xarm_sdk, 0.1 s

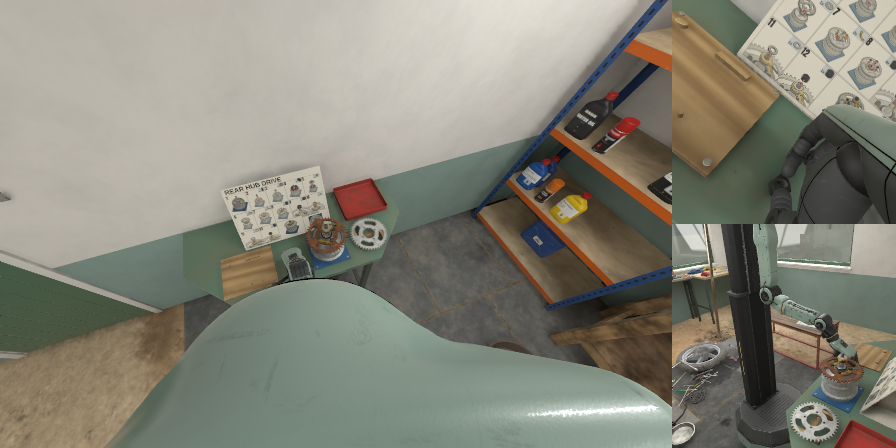R 517 73 14, -1 0 -100, 98 17 -1, 7, tips 22 37 129, 25 72 131, 8 54 77, -14 51 68. Base. Head -14 58. Camera 97 -17 993, 52 -13 -84, -24 -97 0
arm.set_servo_cartesian([517.4, 72.7, 13.9, -179.7, 0.0, 100.0])
arm.set_gripper_position(51)
arm.move_thumb(22.4, 36.8, 129.2)
arm.move_index(24.6, 72.0, 131.0)
arm.move_middle(8.4, 53.7, 76.9)
arm.move_ring(-13.5, 51.4, 67.9)
base.move(0.0, 0.0, 0.0)
head.move(-13.9, 57.7)

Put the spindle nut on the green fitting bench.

arm.set_servo_cartesian([517.4, 72.7, 6.9, -179.7, 0.0, 100.0])
arm.set_gripper_position(0)
arm.move_thumb(23.4, 46.5, 124.9)
arm.move_index(25.9, 63.2, 126.7)
arm.move_middle(8.3, 53.7, 76.8)
arm.move_ring(-13.5, 51.5, 67.8)
